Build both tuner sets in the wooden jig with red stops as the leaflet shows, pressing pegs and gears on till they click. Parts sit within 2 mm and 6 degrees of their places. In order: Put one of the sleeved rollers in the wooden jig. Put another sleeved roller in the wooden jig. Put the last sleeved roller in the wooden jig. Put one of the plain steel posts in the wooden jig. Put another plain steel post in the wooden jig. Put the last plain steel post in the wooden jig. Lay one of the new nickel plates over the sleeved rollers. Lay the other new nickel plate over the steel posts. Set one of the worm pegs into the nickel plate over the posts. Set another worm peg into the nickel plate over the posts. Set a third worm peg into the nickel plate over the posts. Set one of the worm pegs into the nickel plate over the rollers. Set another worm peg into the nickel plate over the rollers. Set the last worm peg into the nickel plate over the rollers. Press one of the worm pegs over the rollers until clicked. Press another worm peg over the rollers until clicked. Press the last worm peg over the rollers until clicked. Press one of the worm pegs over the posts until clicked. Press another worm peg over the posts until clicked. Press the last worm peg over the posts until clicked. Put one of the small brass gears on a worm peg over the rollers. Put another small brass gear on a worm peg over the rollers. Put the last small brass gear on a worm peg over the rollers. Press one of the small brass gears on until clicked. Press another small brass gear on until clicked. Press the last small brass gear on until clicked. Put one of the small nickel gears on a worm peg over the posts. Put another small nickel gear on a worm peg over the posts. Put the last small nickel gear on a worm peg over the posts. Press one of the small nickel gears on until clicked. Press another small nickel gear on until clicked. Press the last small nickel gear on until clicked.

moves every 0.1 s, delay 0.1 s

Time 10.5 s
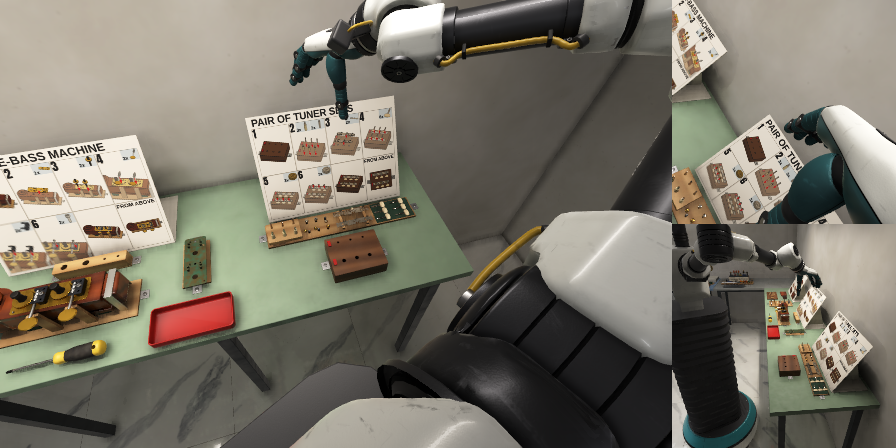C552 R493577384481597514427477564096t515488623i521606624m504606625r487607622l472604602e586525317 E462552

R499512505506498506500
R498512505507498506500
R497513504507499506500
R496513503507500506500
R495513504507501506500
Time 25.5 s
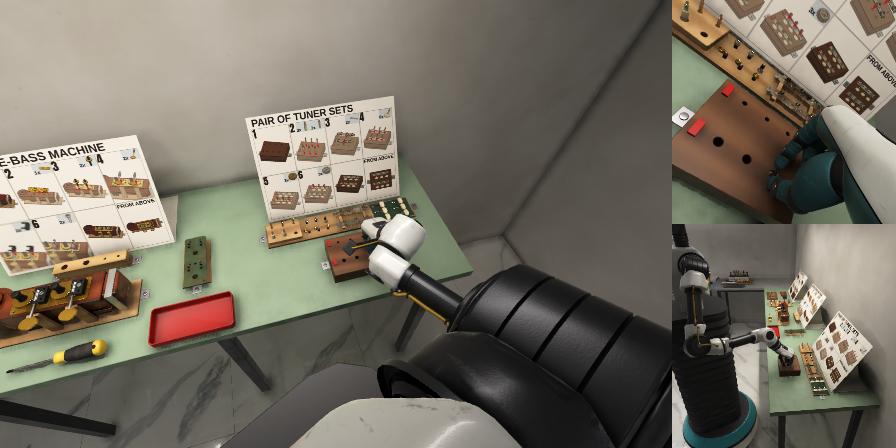C552 R522673365500600500475500597008t515530624i516562625m506544568r490542560l478540555e575620276 E462552

Rt500497500i499505500m500501504
R498494501t500500501i500500501m500500502r500500502l500500502
R495485501t500503501m500499504r500499503l501499502
R485482505t500504500i500498500
R470486509t501508498i501494498m500499500r500499500l500500499
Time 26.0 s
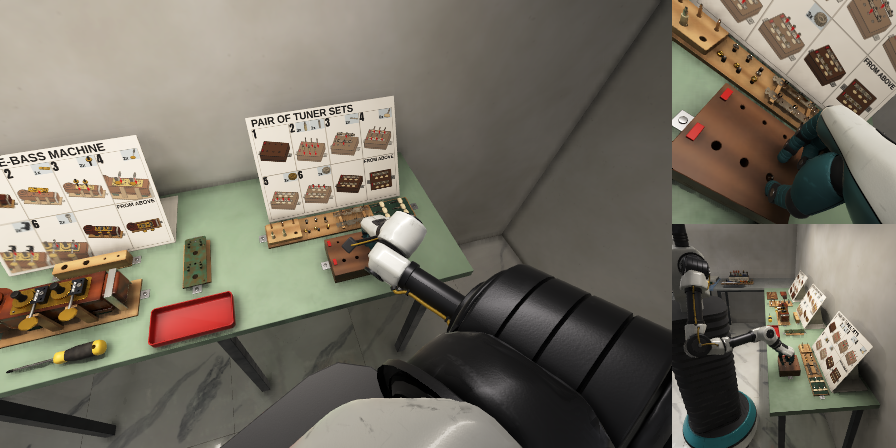C552 R520670366500600500475500597010t515530625i515565626m507544573r490541565l479539559e574620277 E462552

R455493514t500501500i500498500m500500501r500500501l500500501
R445497517l500500501
R440499519
R439499519
R440498519t500499500
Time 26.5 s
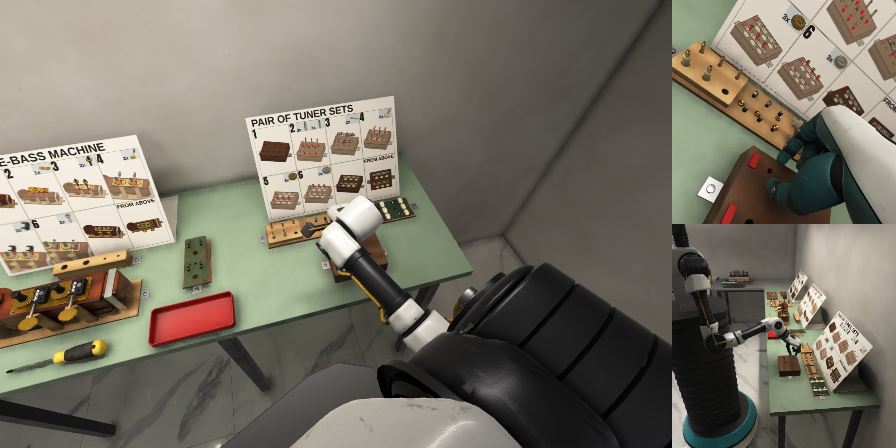C552 R496668374500600500475500597008t515531625i515563626m507544574r490541566l479539560e541631281 E462552

R440498519
R442498518
R444498517
R454502513
R467510509
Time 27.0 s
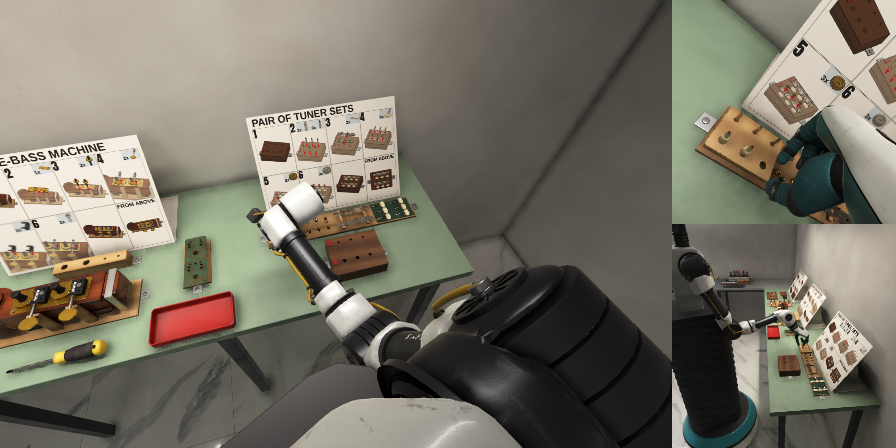C552 R469668383500600500475500597008t515530625i515563626m507544574r490541566l479539560e512627289 E462552

R482516504
R492517502
R498513499
R500506499
hold
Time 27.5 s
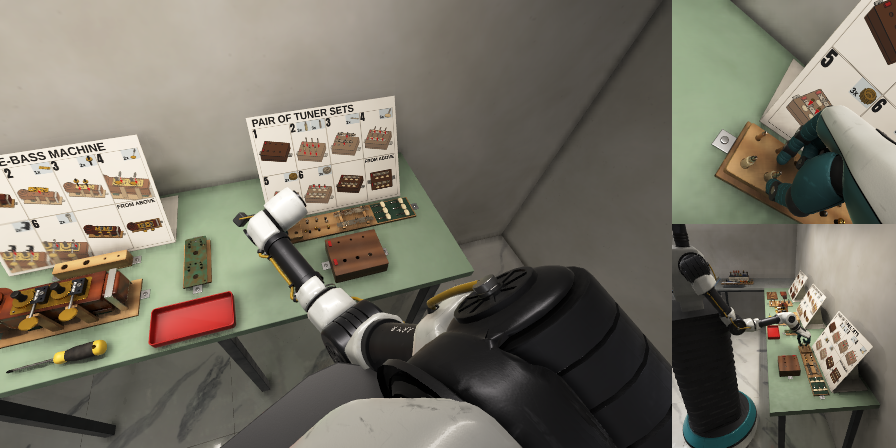C552 R464676385500600500475500597008t515530625i515563626m507544574r490541566l479539560e508626291 E462552

hold
R500498499
hold
hold
R501498498
R501498497
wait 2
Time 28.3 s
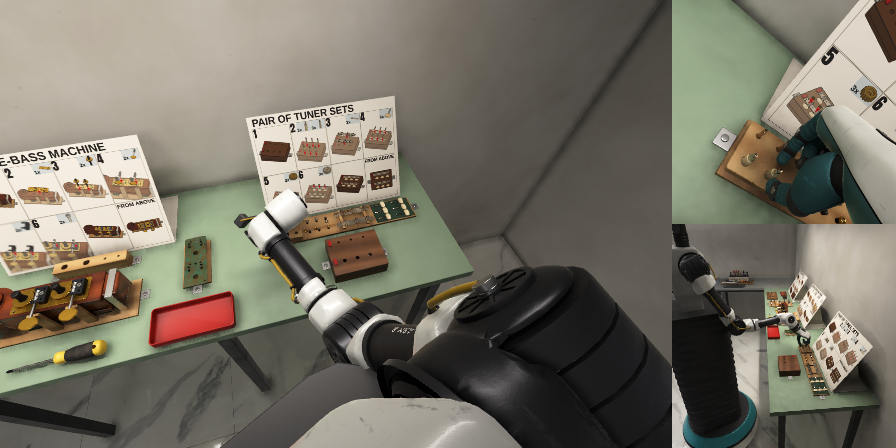C552 R465676384500600500475500597008t515530625i515563626m507544574r490541566l479539560e509626290 E462552

hold
Rt500506500i501494500
hold
Rt500506500i501494500
Rt500505500i501494500
Rt500505500i501494500
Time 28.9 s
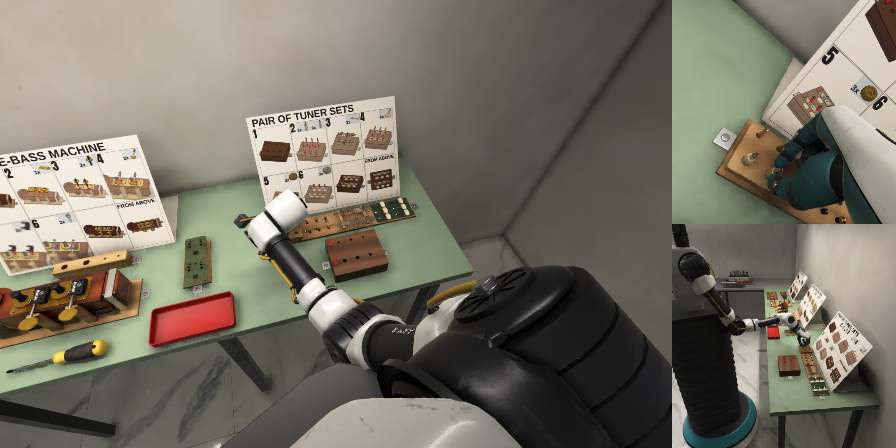C552 R465676384500600500475500597000t515537625i516556626m507544574r490541566l479539560e509626290 E462552

Rt500502499i500497499
Rt501506497i501494497m500500498r500500498l500500498
Rm500500497r500500497
R500497499m500500497l501500497
R500488499i500495498m500500497r500500497
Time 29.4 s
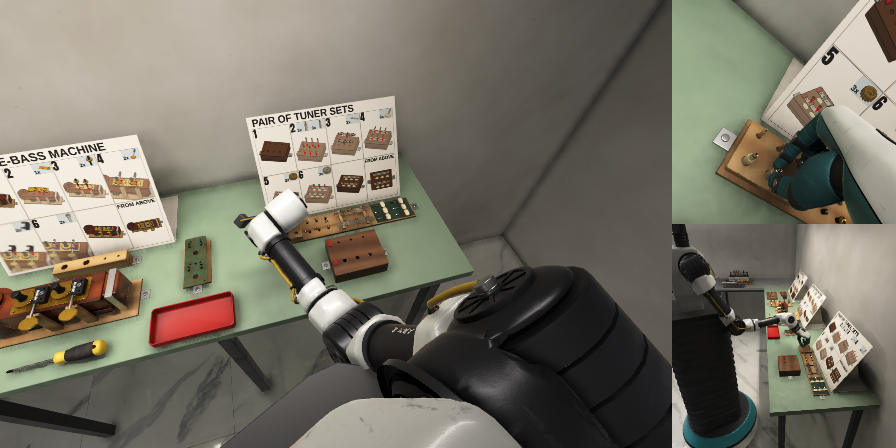C552 R465676384500600500475500597000t515538624i517555625m507544572r490541564l479539558e509626290 E462552

R501477498t500505499m500500497r500500497l501501498
R507470495
R516470492m500500497r499501498l500501498
R530479486
R542488482
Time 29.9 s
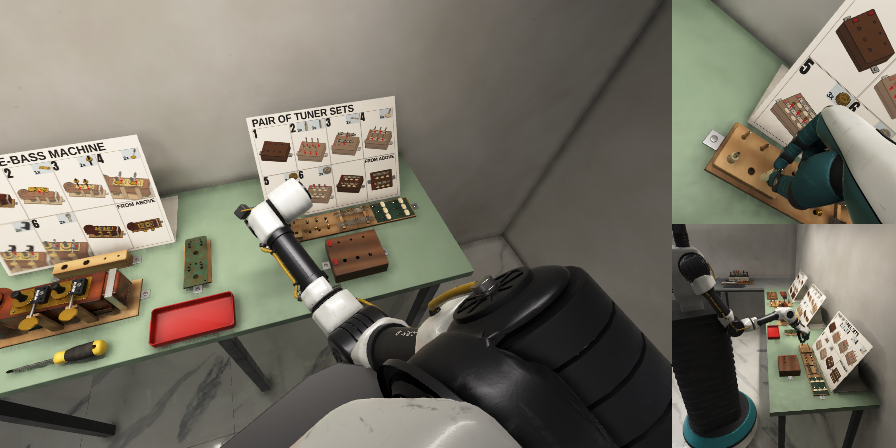C552 R470664382500600501475499597000t515538624i516555625m507544567r490541560l479540555e514628288 E462552

R550496478
R552497477
R553498476
R553498476
R552499477
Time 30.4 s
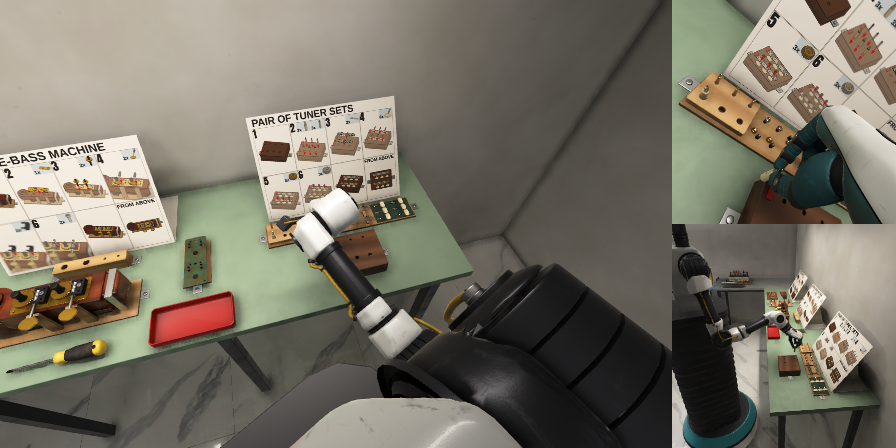C552 R495664371500600501475499597000t515538624i516555625m507544567r490541560l479540554e541632279 E462552

R548499478
R540500482
R531501486
R518505491
R508509495
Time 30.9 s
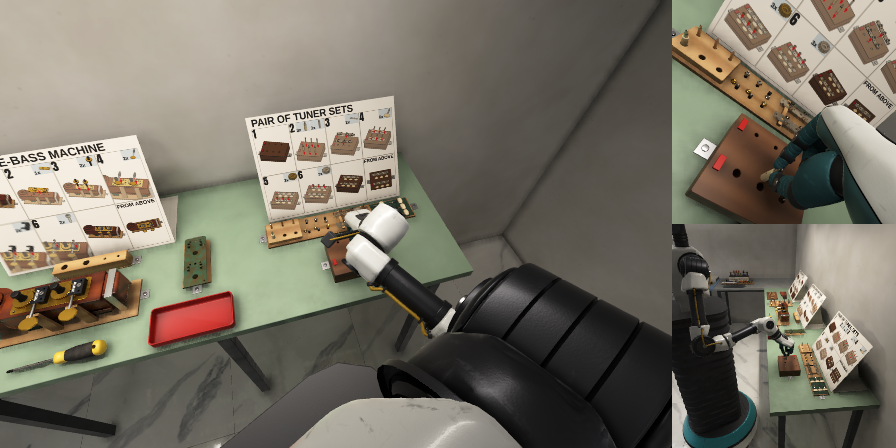C552 R513665363500600500475500597000t515538624i516555625m507544567r490541560l479540554e567624275 E462552

R501507499
hold
hold
hold
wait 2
R498499500
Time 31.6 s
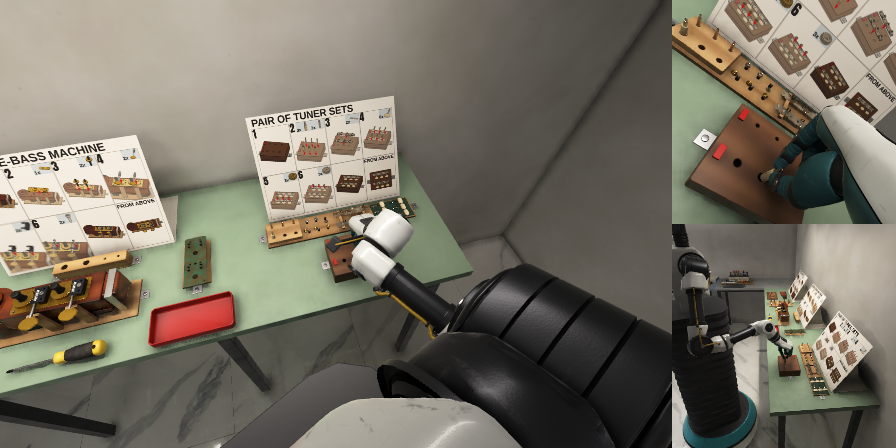C552 R514667362500600500475500597000t515538624i516555625m507544567r490541560l479540554e568624274 E462552

R497500501
hold
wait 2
R499498499
R499498498
R499501499
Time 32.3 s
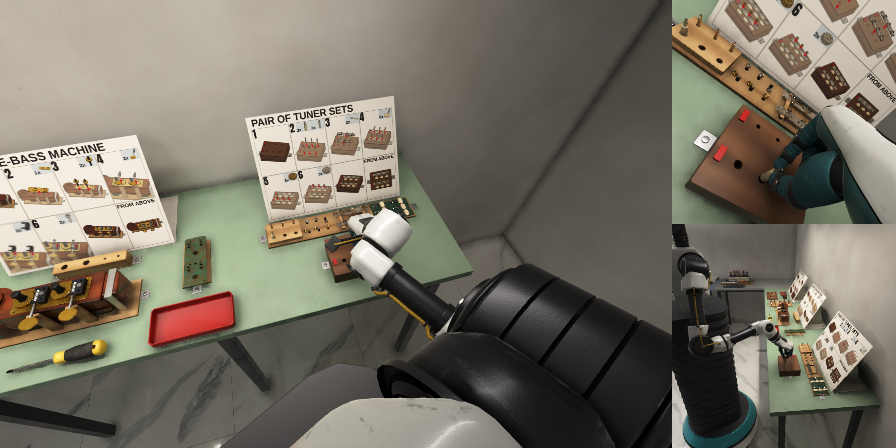C552 R514667362500600500475500597000t515538624i516555625m507544567r490541560l479540554e567625274 E462552

R499503500
R499504500
R499503500
R499502499
hold
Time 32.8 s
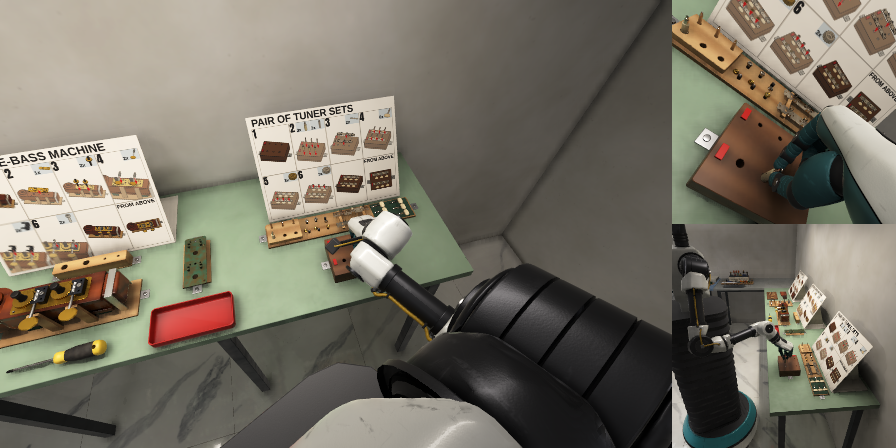C552 R514669362500600500475500597000t515538624i516555625m507544567r490541560l479540554e567625273 E462552

hold
R499499500
hold
R499502500
R499506500
R499510500
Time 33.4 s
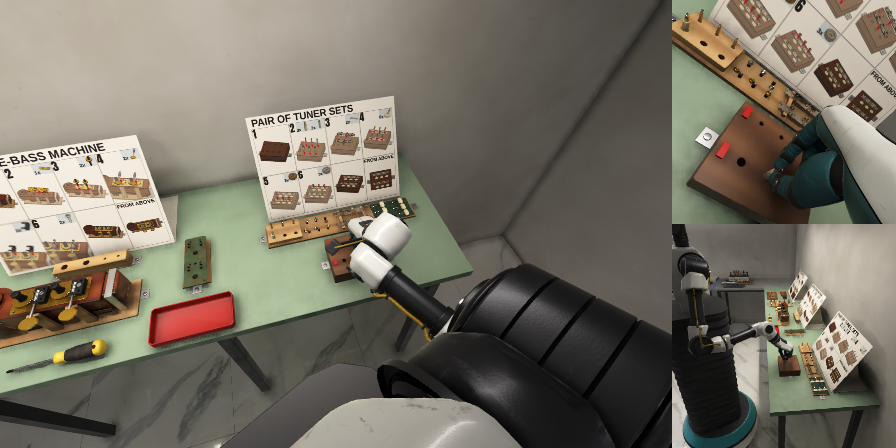C552 R514670362500600500475500597000t515538624i516555625m507544567r490541560l479540554e566625273 E462552

R499509500
R499507500
hold
hold
hold
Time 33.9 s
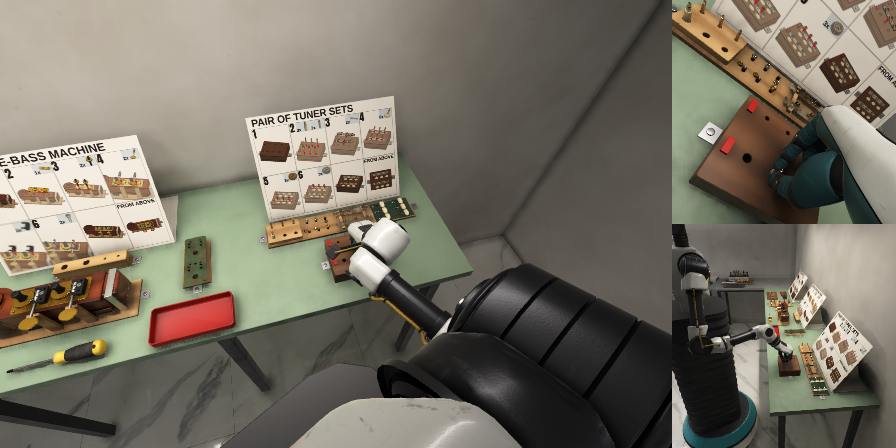C552 R514673363500600500475500597000t515537624i516554625m507544567r490541560l479540554e565626272 E462552

Rt501503499i501498499
Rt500501500i500501500
Rt500498500i500502500
Rt500496500i499504500
Rt500493500i499507500m500500502r500500502l500500501
Rt500493500m500499503r500499503l500499502
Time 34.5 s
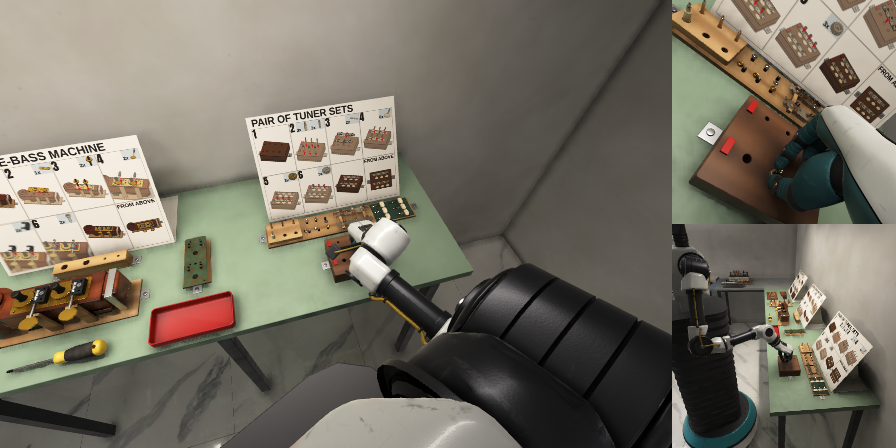C552 R514673363500600500475500597003t515533624i516559625m507544567r490541560l479540555e565626272 E462552

R499499499m500500505r500498503l500499504
Rt500496500m500500505r500499503l501499503
R497494500m500500502l500500502
R495485501t501500500m499500502r500500502l500500502
R485482505t500502500
